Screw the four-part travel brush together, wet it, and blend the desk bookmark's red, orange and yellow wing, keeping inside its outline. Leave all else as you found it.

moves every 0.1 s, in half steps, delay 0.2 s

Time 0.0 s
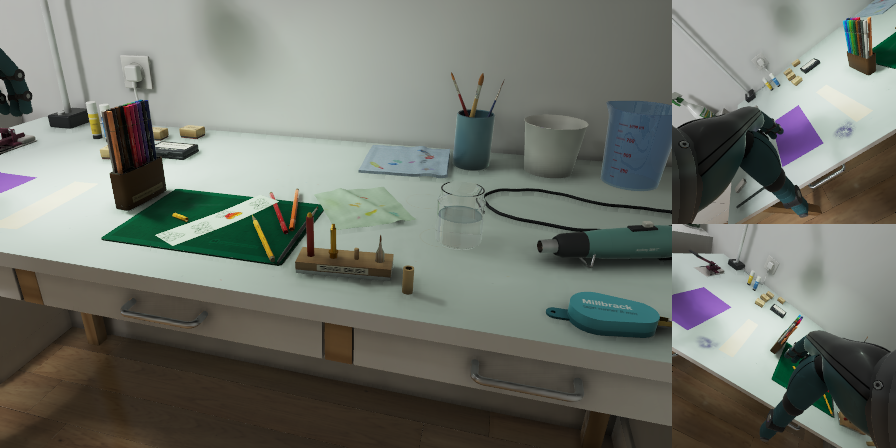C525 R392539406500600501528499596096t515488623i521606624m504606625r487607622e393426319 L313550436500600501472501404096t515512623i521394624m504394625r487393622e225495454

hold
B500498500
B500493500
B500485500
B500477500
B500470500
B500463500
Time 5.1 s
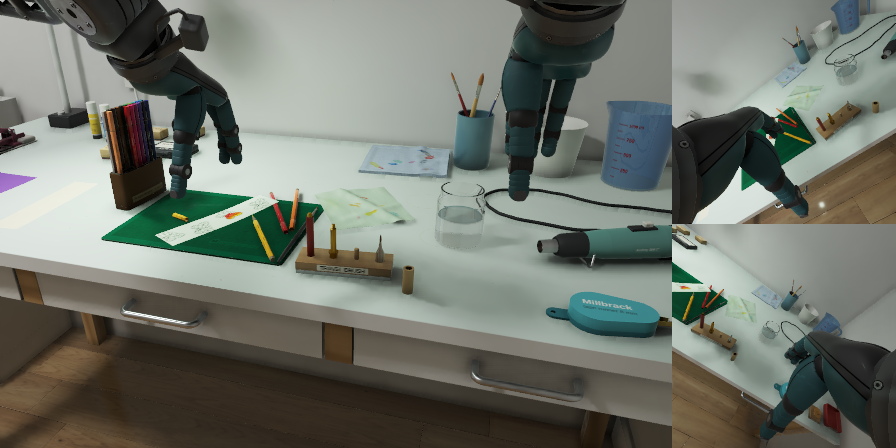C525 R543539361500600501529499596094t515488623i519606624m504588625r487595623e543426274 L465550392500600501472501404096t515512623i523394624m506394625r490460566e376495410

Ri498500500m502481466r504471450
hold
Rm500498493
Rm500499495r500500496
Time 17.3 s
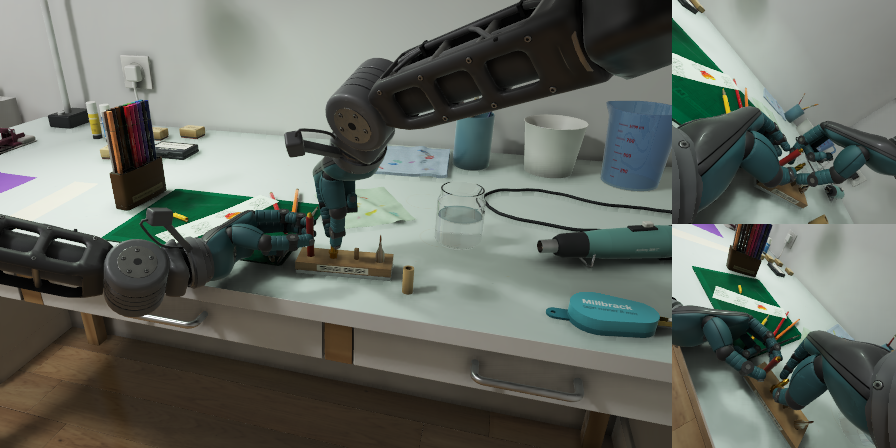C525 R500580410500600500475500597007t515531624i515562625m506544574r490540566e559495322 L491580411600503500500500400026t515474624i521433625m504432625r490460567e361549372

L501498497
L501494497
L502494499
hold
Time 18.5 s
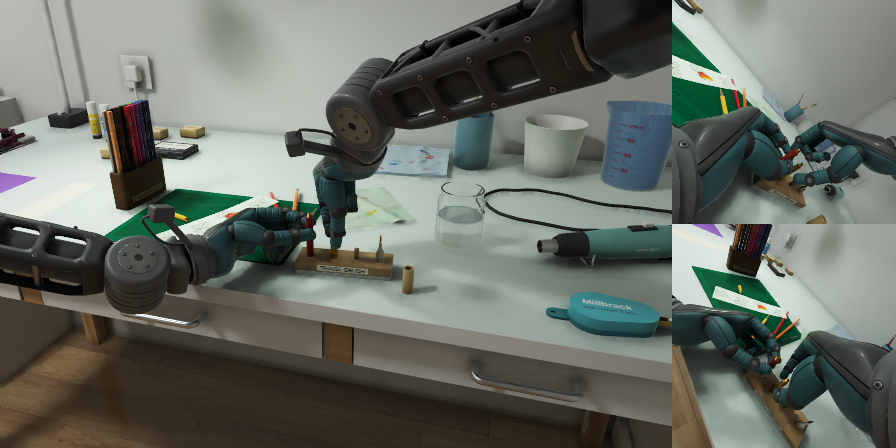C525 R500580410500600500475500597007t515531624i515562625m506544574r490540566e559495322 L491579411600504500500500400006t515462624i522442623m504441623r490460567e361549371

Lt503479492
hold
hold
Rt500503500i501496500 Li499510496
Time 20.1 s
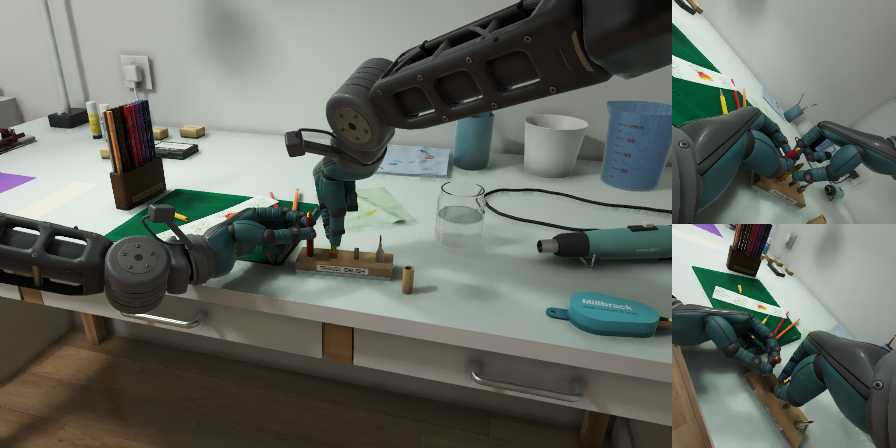C525 R500580410500600500475500597000t515536624i516555625m506544571r490540563e559495322 L491579411600504500500500400004t516461624i522441623m505441622r490460567e361549371

R502438499m500500497r500500497
R502434499498486501500
R500442500498462501500t501505499i501495498m500500498r500501498e508450498
R500454500498444501500t501504499m500500499r500501500e506446504
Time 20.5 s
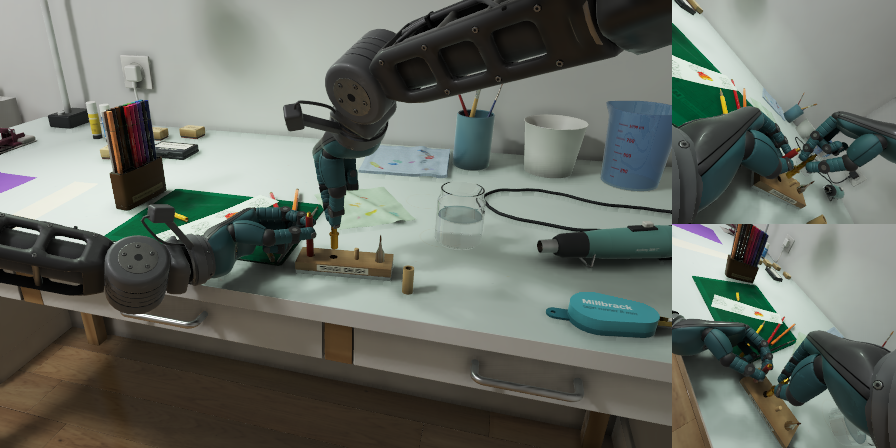C525 R500570410500600500472500596000t515536624i516555626m506544568r490540560e561491320 L491579411600504500500500400004t516461624i522441623m505441622r490460567e361549371

R501458502501436502500t501505499e503460505 Le501496506
R499462503501436502500t501506498i501494498
R496466502501434502500t501507498i501493498
R484472503501424502500r500500499
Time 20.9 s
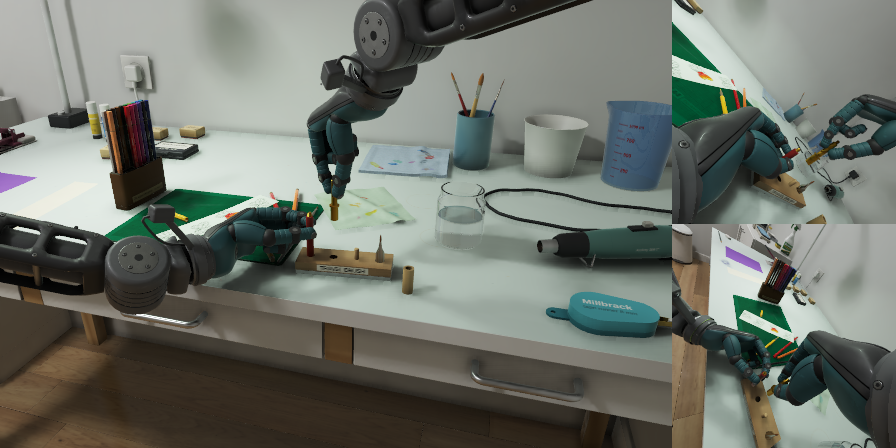C525 R501561410500600500436500577000t515536624i516555625m506544567r490541560e562483320 L491579411600504500500500400004t516461624i522441623m505441622r490460567e361548372

R469484504501412502500m500500499
R460492508501414502500r500501499
R463500506501428502500 L500500500
R475502503500452500500
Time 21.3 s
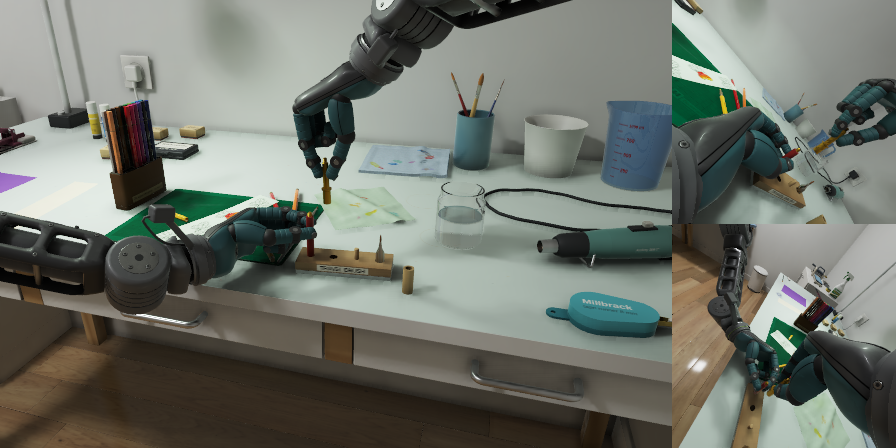C525 R496557411500600500405500532000t515536624i516555626m506544566r490542559e558486329 L491579411600504500500500400004t516461624i522441623m505441622r490460567e361548372

hold
R498500501500494500500t501506499i501494498
Rt501504499i500495498m500500501r500499501
hold
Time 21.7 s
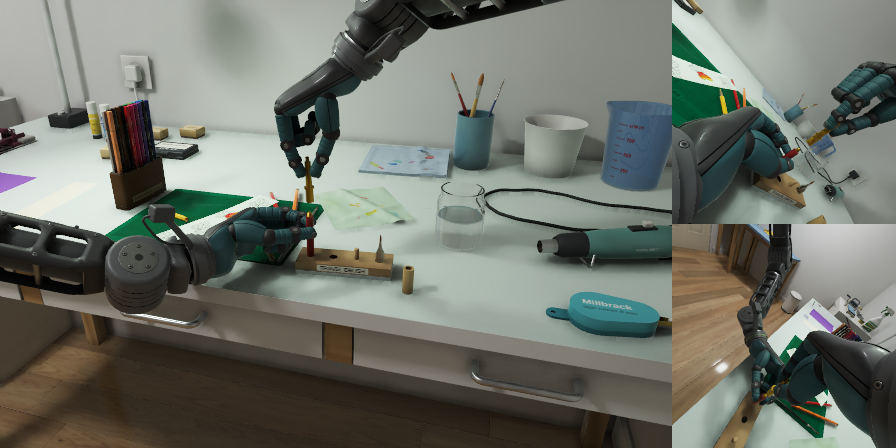C525 R492557412500600500401500511000t515536624i516555626m506544566r490542558e555488335 L491579411600504500500500400004t516461624i522441623m505441622r490460567e361548372

Rt501505499
Rm500500501r500500501
hold
hold
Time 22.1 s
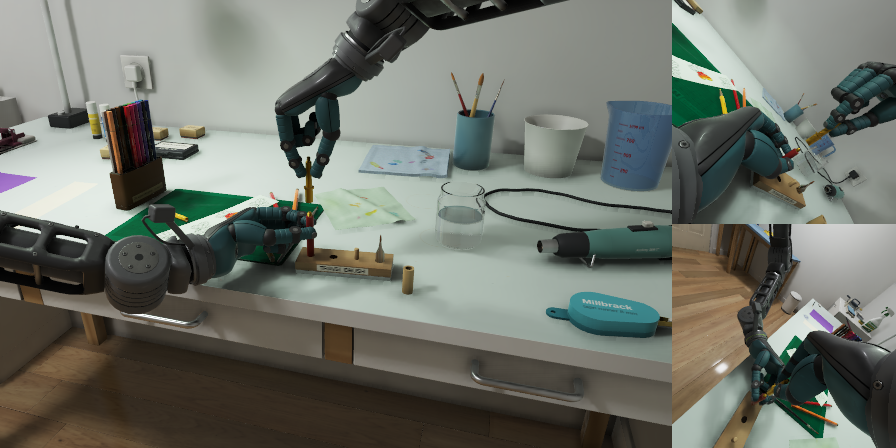C525 R492557412499600500401499511000t515536625i516555625m507544567r490541559e555488335 L491579411600504500500500400004t516461624i522441623m505441622r490460567e361548372

R500508500
R500516500
R500518500
R500516500
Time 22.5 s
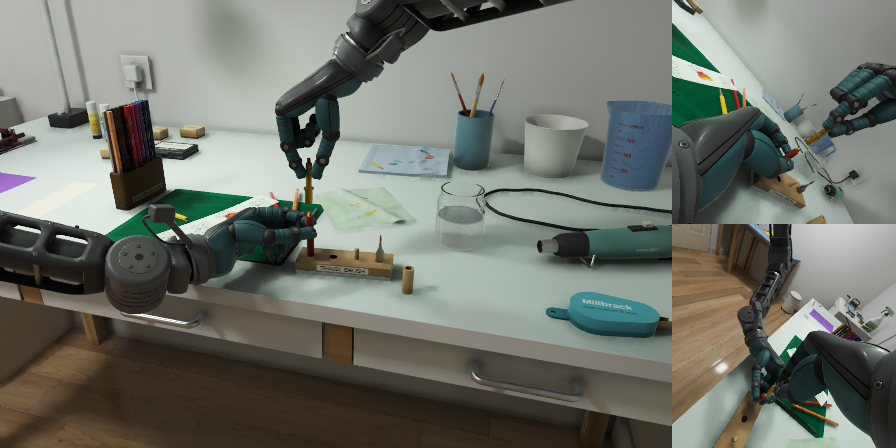C525 R492559412499600500401500511000t515536625i516555625m507544568r490542560e555489335 L491579411600504500500500400004t516461624i522441623m505441622r490460567e361548372

R502512499
R502510499
R500506500
R500506500
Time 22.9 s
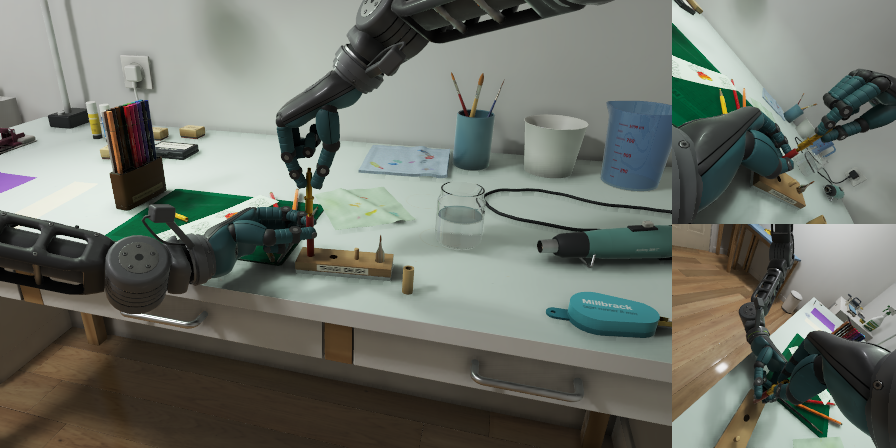C525 R493561412499600500401500511000t515536625i516555625m507544568r490542560e555490335 L491579411600504500500500400004t516461624i522441623m505441622r490460567e361548372

R500504500
hold
hold
hold
hold
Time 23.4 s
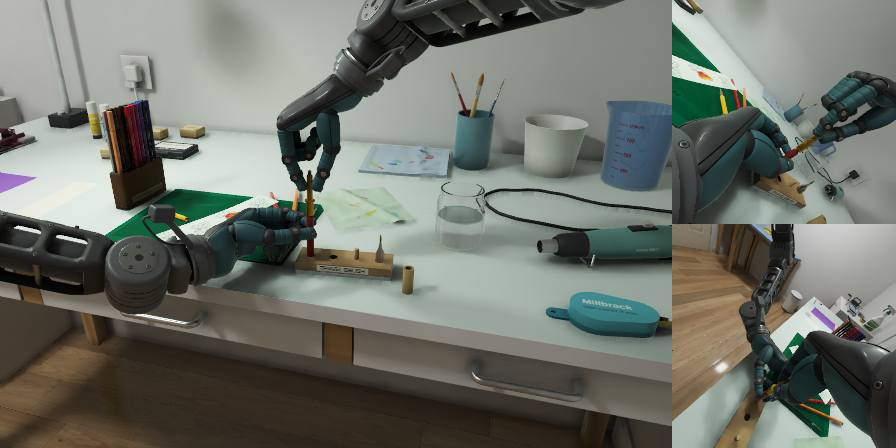C525 R493562412500600500401500511000t515536625i516555625m507544568r490542560e555490335 L491579411600504500500500400004t516461624i522441623m505441622r490460567e361548372

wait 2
R499502498499524498500
R498502501499548498500t502506498i501495499
R500502500500568500500t502507498i501494499e521480464
R500502500500574500500i501493498m500500499r500500499
R500502500500574500500
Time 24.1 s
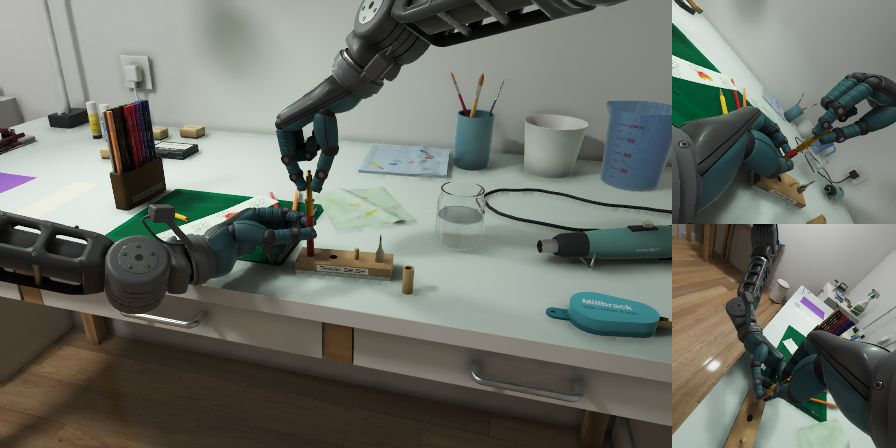C525 R492562412500600500410500544000t515537624i516555626m507544568r490542560e557488331 L491579411600504500500500400004t516461624i522441623m505442622r490460567e361548372

R499502498500568500500m500500498r500500498
R499502498500564500500i501494498
R500502500500562500500
R500504500500566500500
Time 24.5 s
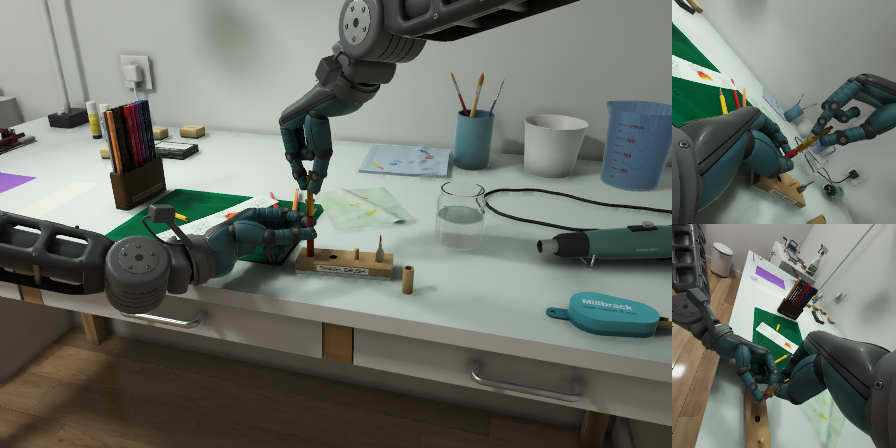C525 R492562412500600500435500576000t515536624i516554626m507544566r490542558e560484326 L491579411600504500500500400004t516461624i522441623m505441622r490460567e361548372

R500504500499572498500e497516503
R501502502499582498500
R502502504499592498500
R503502501500598500500
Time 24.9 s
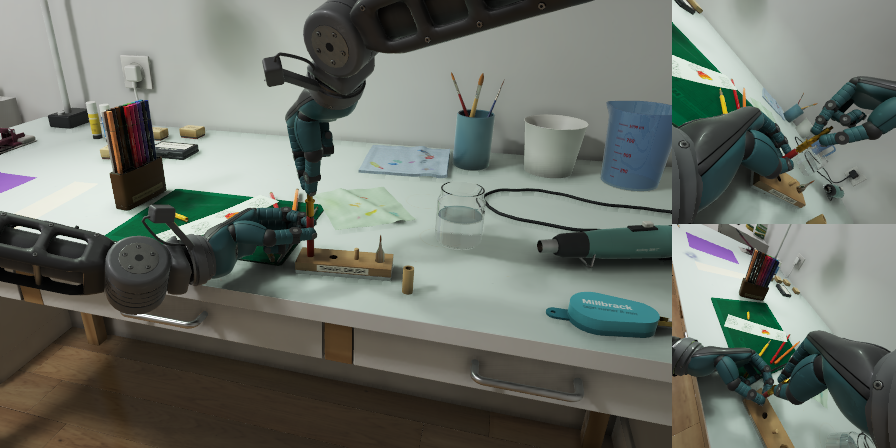C525 R492562412500600500478500598000t515536624i516554626m507544566r490542558e559487326 L491579411600504500500500400004t516461624i522441623m505441622r490460567e361548372

R503502501499602498500e467532557
R503502501499604498500
R503502501498604496500e449530575
R502504499498604496500
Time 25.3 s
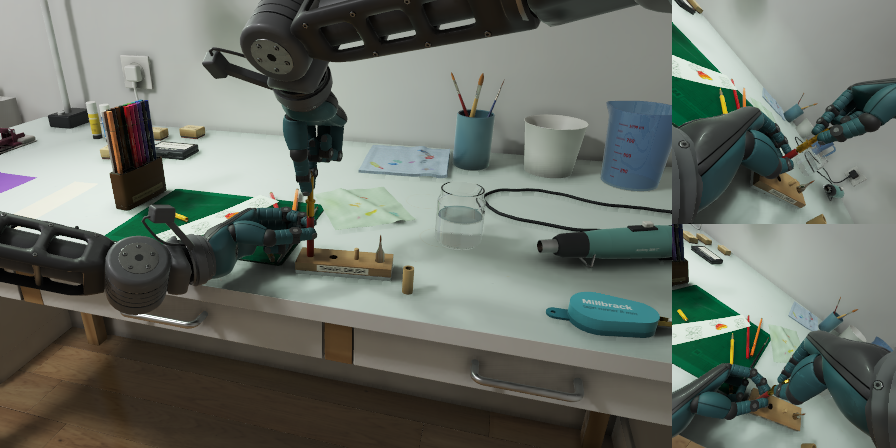C525 R493562413499600500545500589000t515536624i516554626m507544566r490542558e554493336 L491579411600504500500500400004t516461624i522441623m505442622r490460567e361548372

R502502499498602496500
R499502498497590499500e446532554
R499502498497572499500e455514545
R501500497497542499500
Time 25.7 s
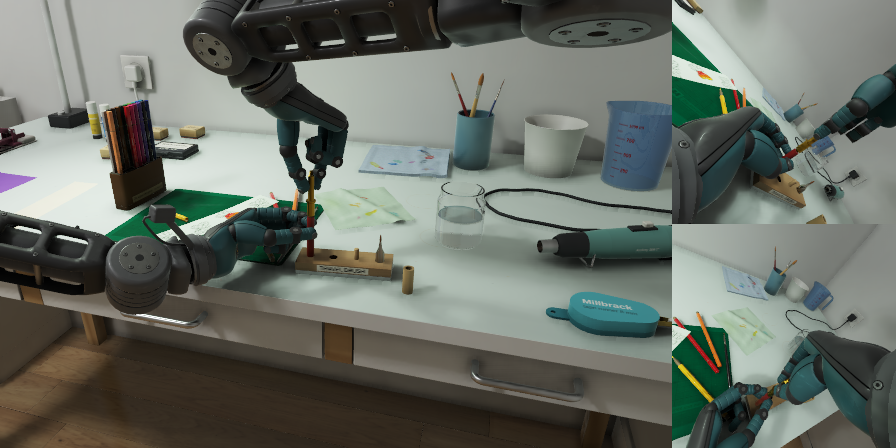C525 R493562413499600501591500541000t516536624i516554626m507544566r490542558e543500348 L491579411600504500500500400004t516461624i522441623m505442622r490460567e361548372

hold
R501502497497504499500i501496499
Rt501505498i500497499m500500501r500500501
hold
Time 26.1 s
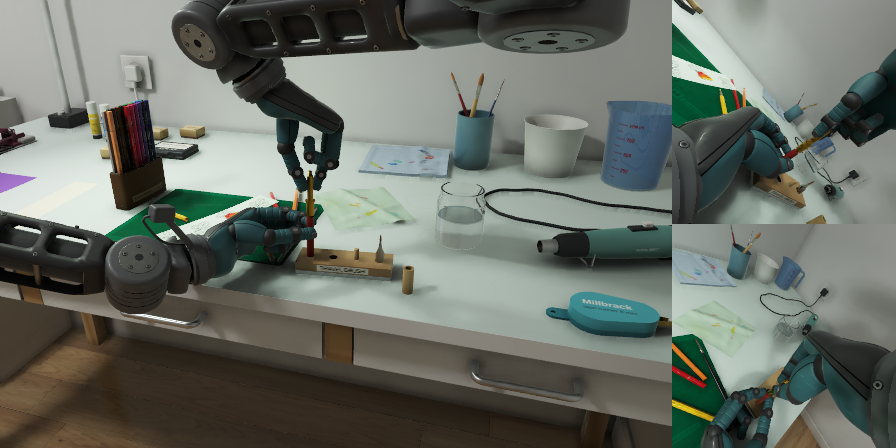C525 R493562412500600500597500523000t516536624i516554626m507544566r490542558e540501351 L491579410600504500500500400004t516461624i522441623m505441622r490460567e361548372

Rt501503499i500498499
Rt500501500i500499500m500500499r500500499
Rt500498500i500502500m500500499r500500499
Rt500496500i500504500
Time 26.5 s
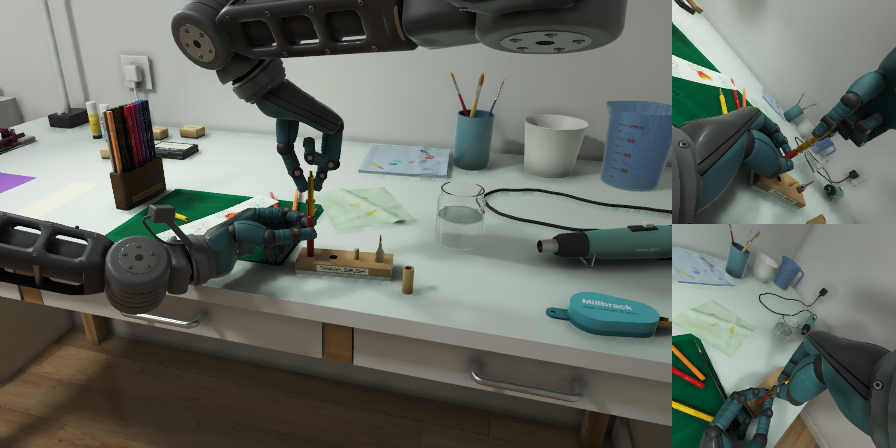C525 R493562412500600500597500523000t515535624i516555626m507544566r490542558e539501351 L491579411600504500500500400004t516461624i522441623m505442622r490460567e361548372

Rt500493500i499509499m500500502r500500502
Rr500499505
Rt500499500i499505500m500500502r500499505
Ri500501500m500500502r500499505
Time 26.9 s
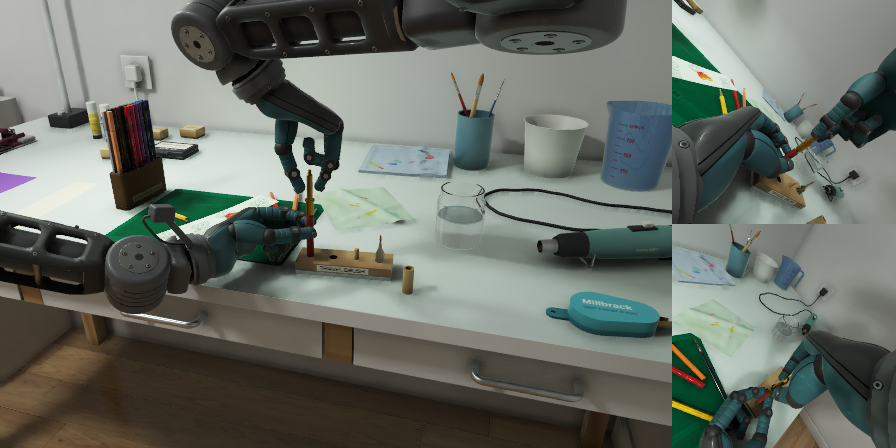C525 R493562412500600499597500523008t515529624i516562625m507544567r490541560e539501351 L491579411600504500500500400004t516461624i522441623m505442622r490460567e361548372

Rm500500502
Ri500499500m500500502r500500502
Rm500500502r500500501
Rm500500502r500500501
Rm500500502
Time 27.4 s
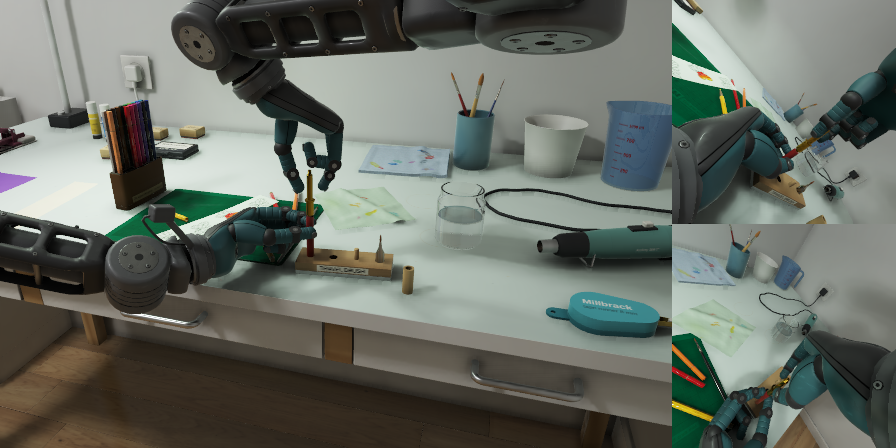C525 R493562412500600500597500523007t515531624i515563625m507544571r490540566e539501351 L491579411600504500500500400004t516461624i522441623m505442622r490460567e361548372

R500496500500498500500t500495500i500505500m499500502
R500472500500492500500t500492500i500508500m499500502e510470502
R505446497500482500500m500500502e522454494
R533444485500456500500m500500502e556450454
R562466467501432502500t500498500e589454401
R580508454501416502500e596466365
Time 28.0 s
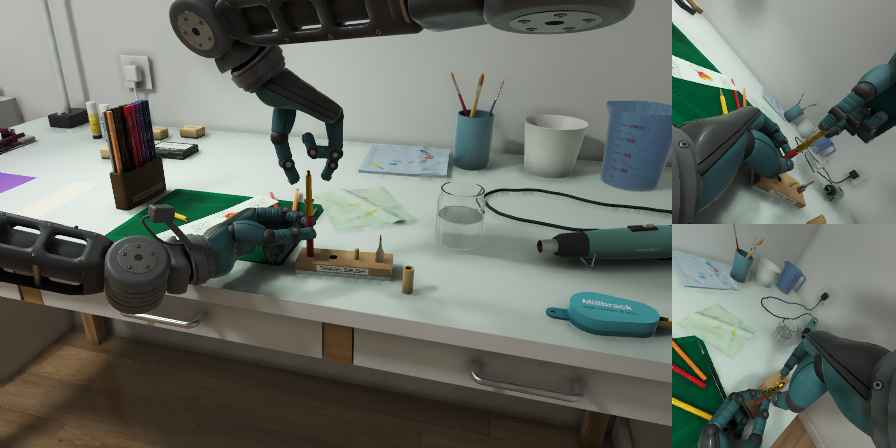C525 R494555412500600500595500532018t515524624i516570625m506544573r490540566e544494348 L491579411600504500500500400004t516461624i522441623m505442622r490460567e361548372

R582544453501412502500e582478349
R576568456500412500500e565486346
R573576457501412502500e544490356
R570576461501416502500e528490375
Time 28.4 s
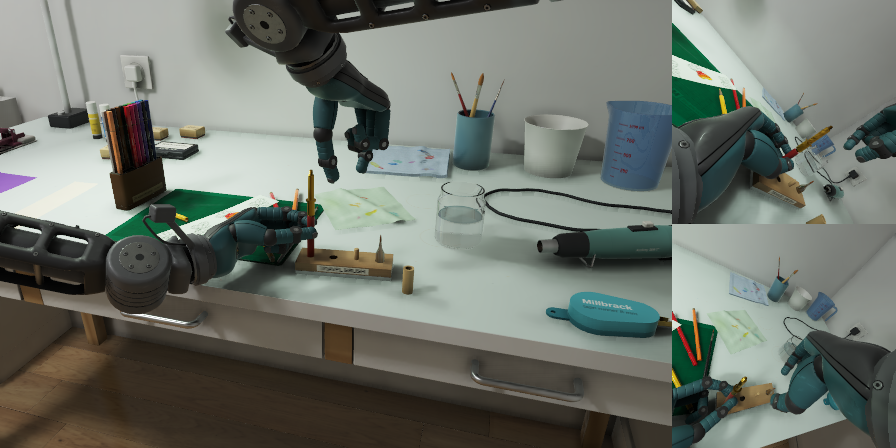C525 R511560403500600499557500582020t515522624i516571625m506544574r490540566e561489321 L491579411600504500500500400004t516461624i522441623m505442622r490460567e361548372

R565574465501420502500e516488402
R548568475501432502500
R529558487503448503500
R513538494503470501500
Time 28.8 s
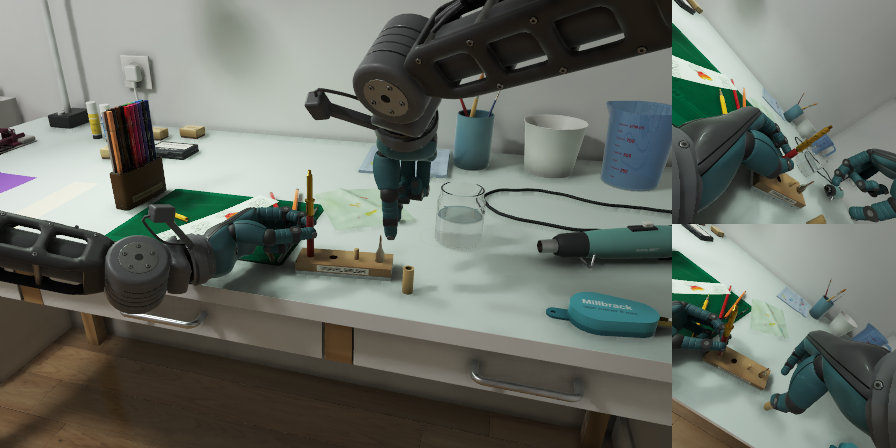C525 R522573396501600499510501599020t515522624i516571625m506544574r490540566e565487301 L491579411600504500500500400004t516461624i522441623m505442622r490460567e361548372

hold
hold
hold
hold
